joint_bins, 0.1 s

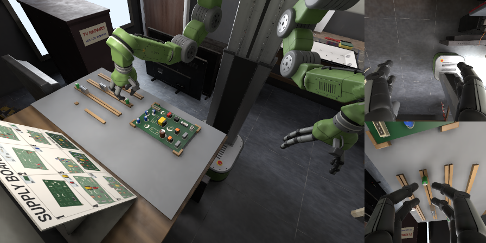R joints 8 3 41 74 92 158 105, 501 -336 88, -5 -30 -95, 98 -19 0, 26, tips 19 -21 147, 18 21 147, -18 20 146, -18 -21 147. L joints 32 -36 85 68 69 -158 127, 370 378 117, 0 0 -100, 0 -100 0, 126, tips 18 74 147, 18 -74 147, -18 -74 147, -18 74 147. Torso joints 770. Base. Camera 844 175 579, -56 -33 -76, -57 82 5

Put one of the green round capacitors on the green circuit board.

130 130 121 132 131 125 135 53 128 128 128 128 128 128 128 128 128 128 128 128 128 128 128 128 128 128 128 255 128 128 128 128 128 128 128 128 128 128 128 128 128 128 128 128
